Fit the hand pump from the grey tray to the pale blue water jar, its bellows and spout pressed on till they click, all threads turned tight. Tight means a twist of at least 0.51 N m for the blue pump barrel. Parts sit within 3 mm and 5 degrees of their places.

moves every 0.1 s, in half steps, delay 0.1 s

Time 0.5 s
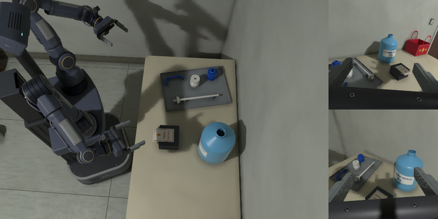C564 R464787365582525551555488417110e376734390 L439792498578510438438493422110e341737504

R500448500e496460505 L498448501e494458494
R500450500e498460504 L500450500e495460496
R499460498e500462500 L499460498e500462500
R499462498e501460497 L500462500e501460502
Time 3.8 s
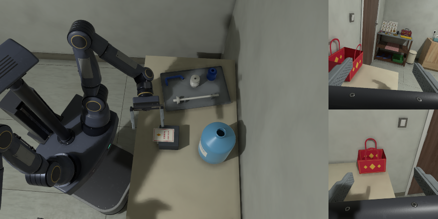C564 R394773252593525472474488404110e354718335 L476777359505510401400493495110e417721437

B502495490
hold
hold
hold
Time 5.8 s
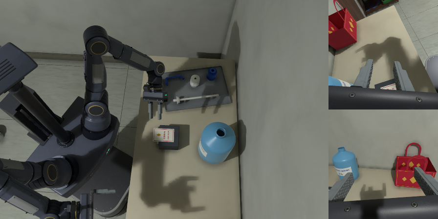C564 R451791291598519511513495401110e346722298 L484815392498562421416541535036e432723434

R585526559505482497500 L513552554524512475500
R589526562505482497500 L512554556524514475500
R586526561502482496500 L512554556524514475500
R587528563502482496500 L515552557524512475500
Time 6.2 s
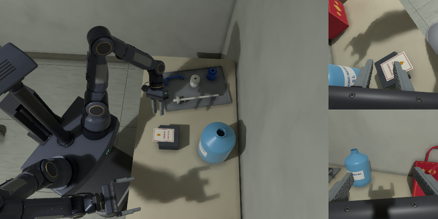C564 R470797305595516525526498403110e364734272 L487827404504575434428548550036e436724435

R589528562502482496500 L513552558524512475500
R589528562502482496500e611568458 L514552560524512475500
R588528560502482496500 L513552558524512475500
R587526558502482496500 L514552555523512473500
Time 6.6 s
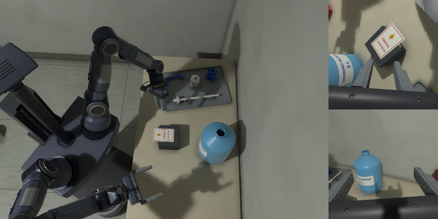C564 R490803319591513539539499408110e388748263 L491839417513584447443550566036e441726436

R588526560502482496500 L514552555523512473500
R588528560503482498500 L515550557524512475500
R585528559503482498500e584594498 L515548557524512475500
R584526558504482495500 L516548554523512473500
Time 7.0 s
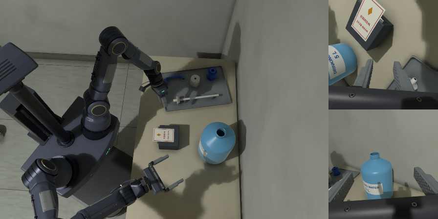C564 R512810335584510554554500416110e408766262 L495853431528589463462546580036e448730440

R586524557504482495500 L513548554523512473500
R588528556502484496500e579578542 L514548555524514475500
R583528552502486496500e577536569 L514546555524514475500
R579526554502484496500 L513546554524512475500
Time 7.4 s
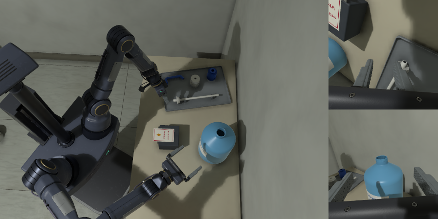C564 R531816348576505564565500424110e425782271 L499864444542587475478536591036e452738449

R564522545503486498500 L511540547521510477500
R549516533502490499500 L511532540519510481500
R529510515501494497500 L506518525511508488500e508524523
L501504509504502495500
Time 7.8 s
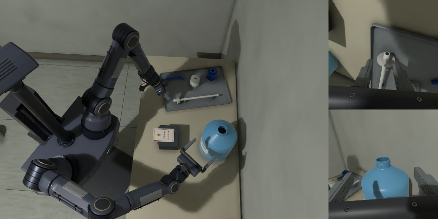C564 R543820356570503571571500430110e435785286 L501871452551584483489527596036e455745458

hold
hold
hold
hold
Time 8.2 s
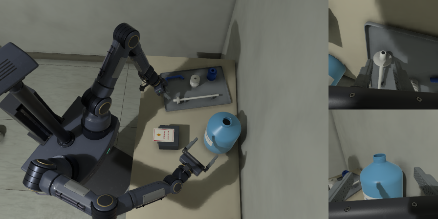C564 R543820356570503571571500430110e435785286 L501871452552584483489526596036e455746458

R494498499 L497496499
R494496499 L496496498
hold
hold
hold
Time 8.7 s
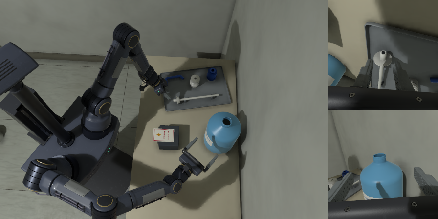C564 R542820356570503571571500430110e435785286 L501871452552584483489526596036e455745458

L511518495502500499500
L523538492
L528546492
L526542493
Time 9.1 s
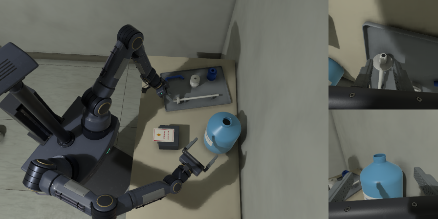C564 R543820356570503571571500429110e435785286 L506878451552584484489526596036e461752459

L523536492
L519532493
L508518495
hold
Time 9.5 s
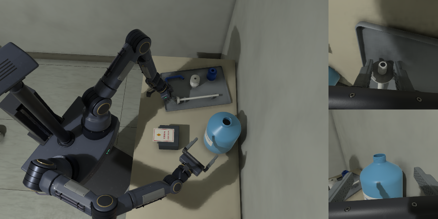C564 R543820356570503571571500430110e435785286 L510885450552584484489526596036e467759460

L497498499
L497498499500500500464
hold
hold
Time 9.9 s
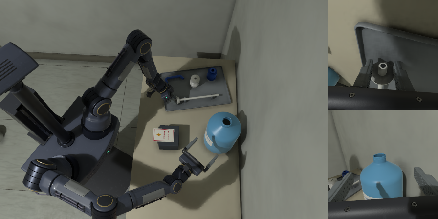C564 R542820356570503571571500430110e435785286 L510885450552584484489526596021e467759460

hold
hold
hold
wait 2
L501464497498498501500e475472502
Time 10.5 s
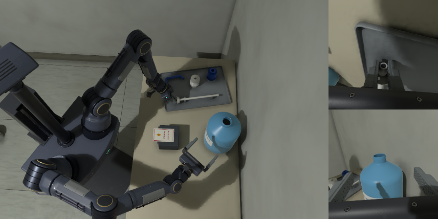C564 R542820356570503571571500430110e435785286 L510885450552584484489526596015e467759460

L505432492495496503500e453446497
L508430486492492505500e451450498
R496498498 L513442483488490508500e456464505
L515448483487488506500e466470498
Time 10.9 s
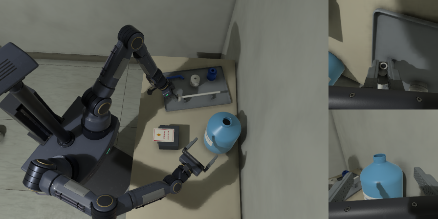C564 R542820356570503571571500430110e435785285 L513870447549585481481532593015e456748459

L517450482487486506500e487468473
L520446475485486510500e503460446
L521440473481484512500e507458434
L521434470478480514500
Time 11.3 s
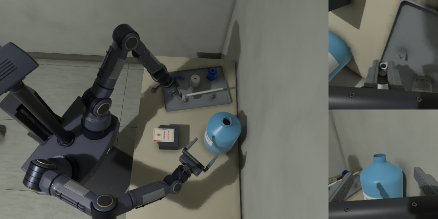C564 R542820356570503571571500430110e435785285 L518858441545586476468541585015e455739449

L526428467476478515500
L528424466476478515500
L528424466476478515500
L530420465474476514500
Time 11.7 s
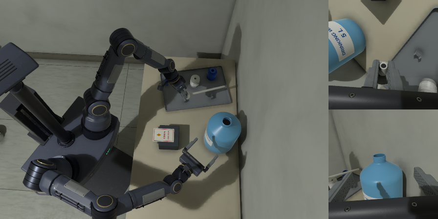C564 R542820356570503571571500430110e435785285 L524842434539586467449550570015e453732438

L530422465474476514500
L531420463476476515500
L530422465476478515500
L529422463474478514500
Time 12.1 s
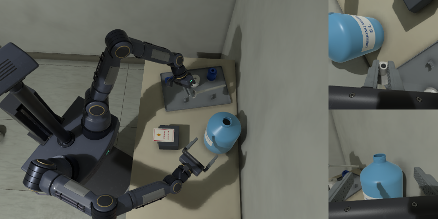C564 R542820356570503571571500430110e435785285 L531825426536583458432554550015e450729434

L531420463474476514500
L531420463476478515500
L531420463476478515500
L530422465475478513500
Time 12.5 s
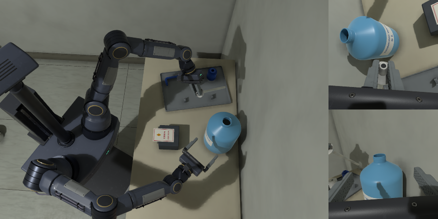C564 R542820356570503571571500430110e435785285 L538810420534580450421553530015e449728433

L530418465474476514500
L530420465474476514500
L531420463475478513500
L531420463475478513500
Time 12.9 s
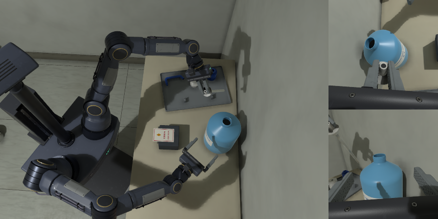C564 R542820356570503571571500430110e435785285 L545792412535573442412547505015e450728431

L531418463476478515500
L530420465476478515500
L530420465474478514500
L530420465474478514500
